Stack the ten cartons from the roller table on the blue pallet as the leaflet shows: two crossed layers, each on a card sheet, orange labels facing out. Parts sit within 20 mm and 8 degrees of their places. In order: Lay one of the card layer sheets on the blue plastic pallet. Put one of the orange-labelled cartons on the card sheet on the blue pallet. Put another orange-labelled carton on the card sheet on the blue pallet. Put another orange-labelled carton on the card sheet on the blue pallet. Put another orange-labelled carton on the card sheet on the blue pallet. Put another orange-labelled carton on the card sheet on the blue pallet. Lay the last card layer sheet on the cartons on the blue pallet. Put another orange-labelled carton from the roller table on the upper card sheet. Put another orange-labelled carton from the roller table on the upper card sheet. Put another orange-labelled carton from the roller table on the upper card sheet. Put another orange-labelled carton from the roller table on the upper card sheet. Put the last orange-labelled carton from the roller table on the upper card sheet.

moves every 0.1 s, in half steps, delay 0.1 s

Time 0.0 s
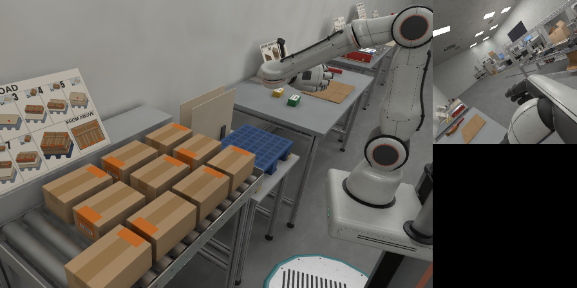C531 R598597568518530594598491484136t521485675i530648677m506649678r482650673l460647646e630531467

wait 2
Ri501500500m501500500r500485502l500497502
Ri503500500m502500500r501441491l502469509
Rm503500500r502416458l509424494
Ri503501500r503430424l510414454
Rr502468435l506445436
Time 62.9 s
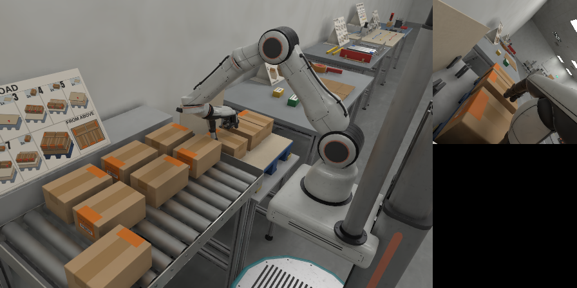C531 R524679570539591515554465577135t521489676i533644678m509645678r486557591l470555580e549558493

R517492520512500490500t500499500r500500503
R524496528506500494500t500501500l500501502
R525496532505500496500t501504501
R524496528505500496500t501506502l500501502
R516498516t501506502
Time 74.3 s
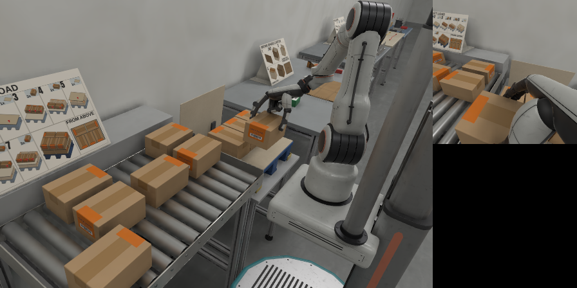C531 R571655555471587460418499557112t522503677i533637679m509636678r485561579l469560572e608534487

R530536514
R514518504
hold
hold
hold
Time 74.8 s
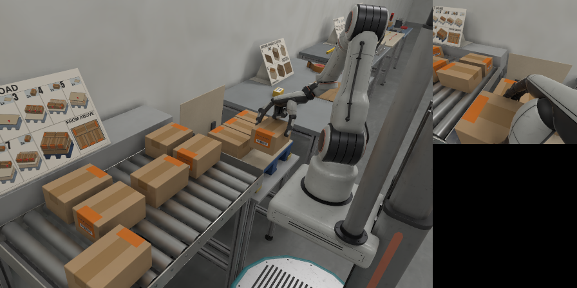C531 R575660557472587460418500557112t522503677i533637679m508636678r485561579l469560572e610536492

hold
R500498500
R498506501t501532499
R494520502502498499500
R494538500
R497556499
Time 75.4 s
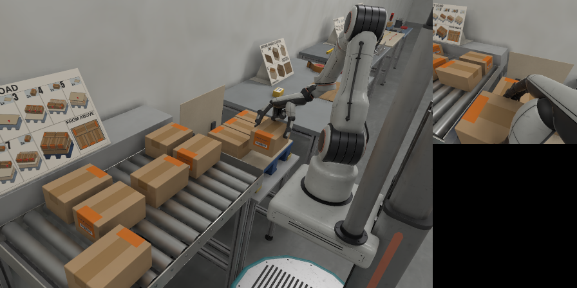C531 R574665557473588460417500556112t522503677i533637679m508636678r485561579l469560572e610537495

R500570500
R500572500
R500566500
R500552500
R502538499
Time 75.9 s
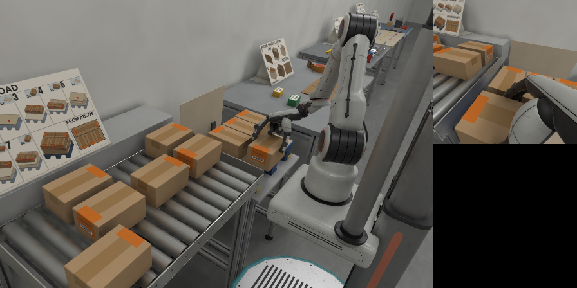C531 R574684557473587459417500556112t522503677i533637679m508636678r485561579l469560572e612545509

R502526499
R500514500
R499512498t498532499m499482500
Rt499533499i498486502m499483500
hold
R499512496
R499514496t499516500i499493501m499491500
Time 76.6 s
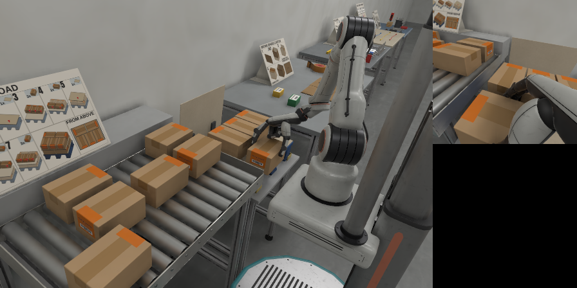C531 R574686558473588460417499555112t525503677i535637679m510636678r485561579l469560572e613547511

R499512496t499500500i500499500m500499500
Rt500499500i500501500m500501500
R499508496t499499500i500501500m500501500
R501500496501500504500t500500501i500502500m500502500
R502496493505500509500t499499501i500501501m500502501
R504488492509500516500t498491500i499505500m499508500r500498506l501498505
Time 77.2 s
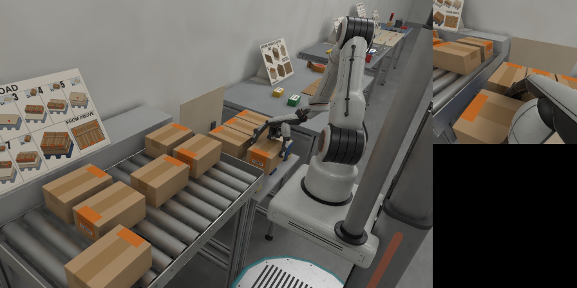C531 R574687557471588461417497555119t525499677i535640679m510638677r485561579l469560572e614547511

R506478492514500525500t498489499i499504500l500499505
R510474493518500530500t498492499i499507498m499504500r501497510l501497508
R510474493518500530500i499504498r500500505l500499505
R503476495517500528500t499500500i500502499r500501505l500499502
R492482502514500523500i500499500r500500503l500500502
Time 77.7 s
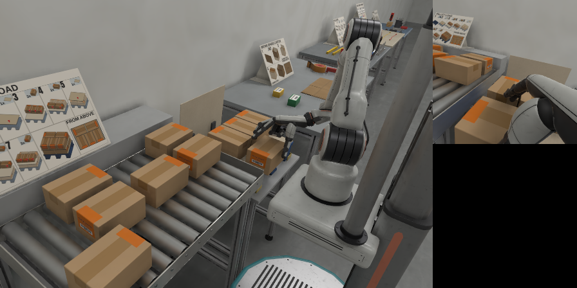C531 R575681557452584475421470553135t522488676i533645678m509645678r486558589l469557580e621548512

R482488510507500517500r500498504l501500502
R473492515504498511500r500498503
R468496519502498508500l501500502
R468498519502500506500t500503501
R477496514l500499501
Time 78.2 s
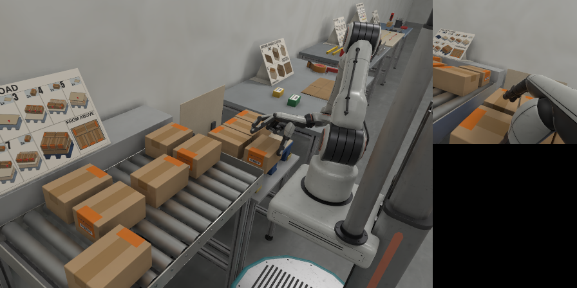C531 R569678561442579480424458550135t522486676i533640680m509645678r486557594l469557583e620551516

Rt499504501l501499501
hold
Rt500504501
Rt500504501
R501490497t500502501i501502499m500498500
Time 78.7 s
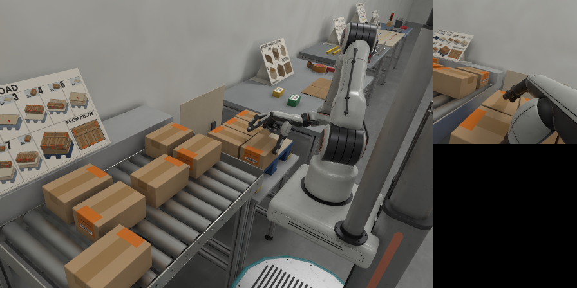C531 R567678562441579480425457550134t521487676i533640680m509645678r486557594l470556584e619552516

R506472494t500507502i500504499m500497500r500500499
R505450490502500499500t500514503i500502499m500494500r500501496l500500497
R498430488501500497500t500521504i500498501m500491501r500500496l501500496
R471430488500502494500t500519503m500492501r500500496
R431444488498502488500t500490498i500503499m500504500r500500503l500500503
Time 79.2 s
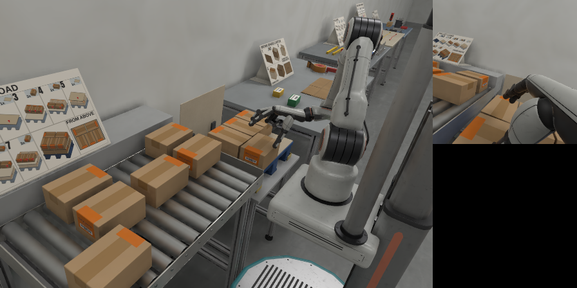C531 R567666561442580482425457550112t521505680i533638680m509637679r486557590l470556581e615542504

R401462487497502484500t500483496r500500503l500500503
R392474490498502482500r500500503
R391482493500502481500r500500501l500500501
R391488495501504483500r500500501
R391488495501504485500
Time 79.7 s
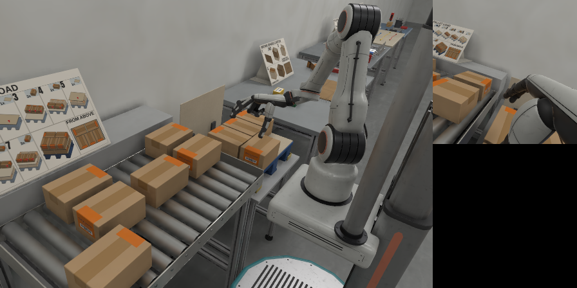C531 R541659559457588480419472552130t521491676i533643679m509642678r486557593l469556584e601535489

R391488495501502485500
R391486495501502485500
R391484493502504487500
R392482490501504489500
R395482485501502491500
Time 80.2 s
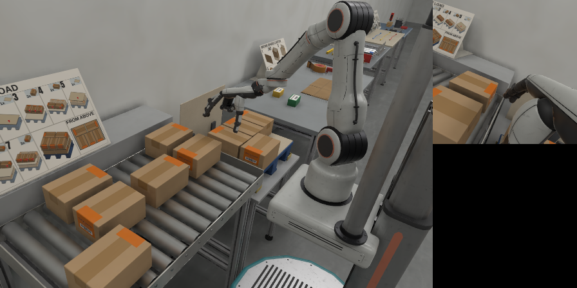C531 R512656557471594480417486554130t521491676i533643679m509642678r486557594l469556584e592534485

R393482482503500491500
R395484479503500491500
R393486475501502491500
R395488473500502494500
R397492468500500494500
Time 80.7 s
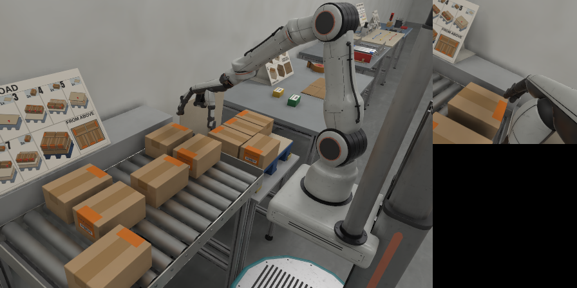C531 R483653552481596479416495554130t521491676i533643679m509642678r486557594l469556584e581537485

R409500466502500493500
R425508469503500495500
R452516480501500497500
R476518491
hold
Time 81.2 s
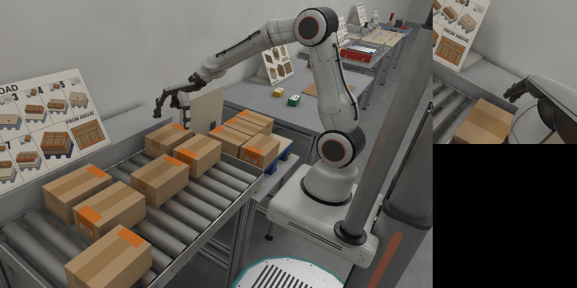C531 R464655545488597480416501554130t521491676i533643679m509642678r486557594l469556584e572541487

hold
hold
hold
R504518501
R507536502
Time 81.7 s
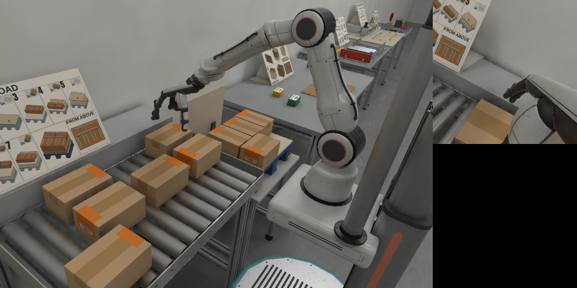C531 R464656545487597480416500554130t521491676i533643679m509642678r486557594l469556584e571541487

R508546504
R505546503500502500500
R504544499
R501536497
R502518499
